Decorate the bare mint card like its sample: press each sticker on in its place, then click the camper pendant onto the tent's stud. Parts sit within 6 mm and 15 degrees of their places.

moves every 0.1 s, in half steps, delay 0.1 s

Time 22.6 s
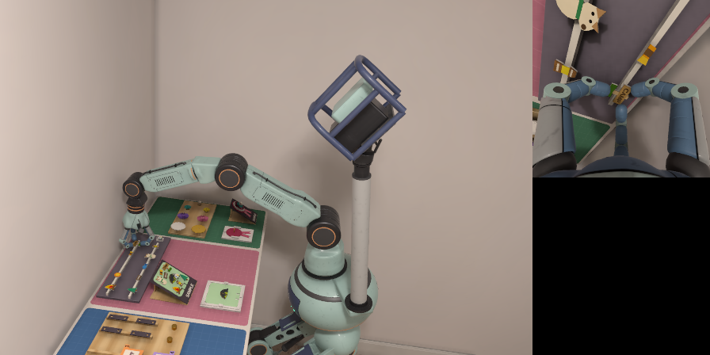C525 R402743598497600501400496507032t500475632i520512632m480512633e486655587

R504476498i498499499
R521462488501502506500
R540452476499502514500
R559452466500502520500
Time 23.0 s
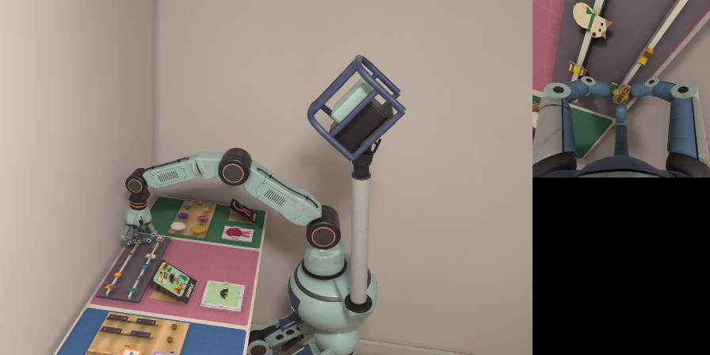C525 R405737596493600501401493508032t500475632i520512632m480512633e489650587

R570466459500502522500
R580474454498502524500
R585480449497502526500
R591484448497504526500
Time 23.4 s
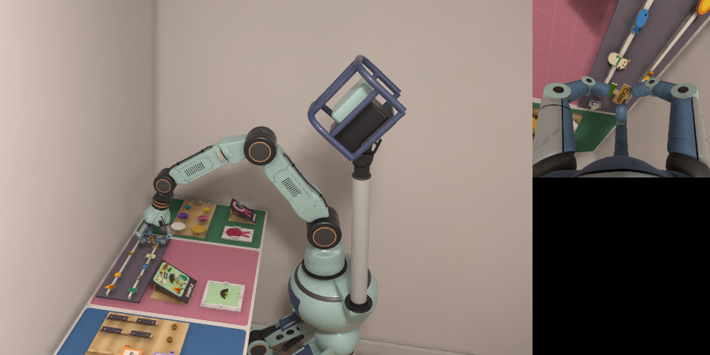C525 R420729586474597501404474509032t500475632i520512632m480512633e508627581

R593488446494504525500
R593490446494502517500
R593494446493500507500
R591496444493500493500
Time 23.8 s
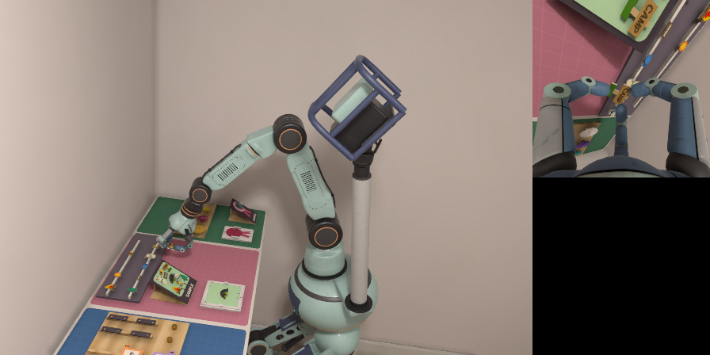C525 R440726574459591498410459513032t500475632i520512632m480512633e529613578

R587500445494502479500
R587504445497502470500
R585508445499502468500
R585516447501502466500
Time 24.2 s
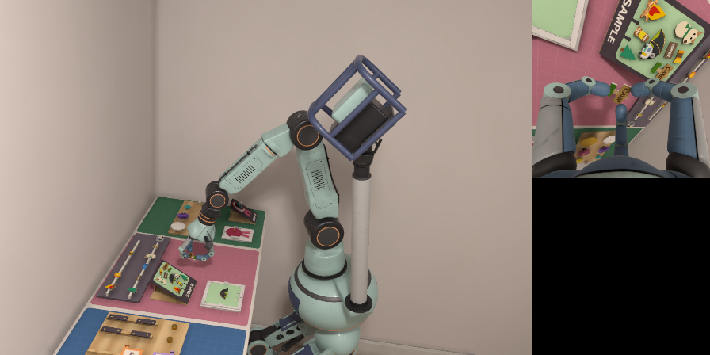C525 R460727562472596496405473515032t500475632i520512632m480512633e540608576

R583526447502504466500
R572544454505504469500
R557558464505502473500
R534554478504500481500
